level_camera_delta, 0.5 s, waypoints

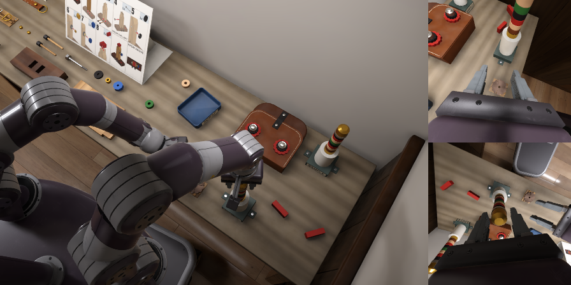R 33 853 263, 0 100 1, -100 0 7, 47. L -89 968 338, 67 69 -26, -36 1 -93, 53. Base. Camera 1104, -4 91 41, 100 4 0

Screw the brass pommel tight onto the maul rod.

R500500501500374499500 B500500500
